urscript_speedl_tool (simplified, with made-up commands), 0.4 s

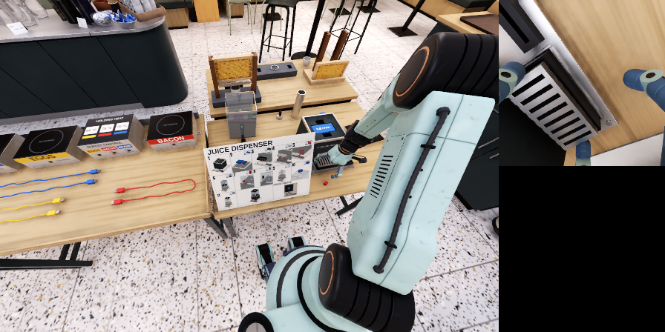R 387 692 411, 0 100 7, -79 4 -61, 107, tips 0 -68 146, 46 27 147, -53 33 146. Base. Camera 739, 0 86 51, 100 0 0

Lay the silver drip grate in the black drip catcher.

speedl(in_tool([-0.003, -0.002, 0.002, -0.09, 0.12, 0.00]), a=5)
rq_move(96)
set_thumb([0.000, 0.011, 0.002])
set_index([-0.012, -0.007, 0.000])
set_middle([0.011, -0.013, -0.001])
set_base([0.000, 0.000, 0.000])
